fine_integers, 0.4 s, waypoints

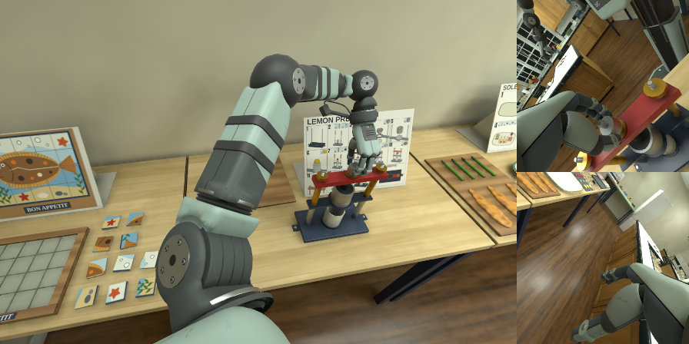R 444 -221 1182, 0 0 -100, 91 -42 0, 81, tips 13 -8 103, 20 86 105, 5 88 106, -9 34 55. L 494 347 1131, 0 0 -100, 22 97 0, 25, tips 13 -19 104, 20 -57 106, 5 -56 106, -8 -36 47. Base. Head 65 46. Camera 89 73 1553, 29 63 -72, 91 -42 0
44414,-22061,118214,26491,16869,-9,8060,1286,-841,10348,2008,8583,10543,498,8787,10552,-852,3356,5511,49350,34680,113119,-3525,-31194,29,2490,1298,-1910,10444,2017,-5728,10615,473,-5592,10584,-838,-3648,4653,0,0,0,11374,8089

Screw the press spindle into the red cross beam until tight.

44378,-22021,118238,26559,16749,19,8060,1276,-843,10345,2014,8752,10555,493,8804,10550,-854,3339,5498,49380,34656,113104,7120,-30604,-25,4431,1295,-1163,10447,1970,-6727,10521,475,-6805,10498,-838,-3548,5053,36,-6,-2,11371,8088
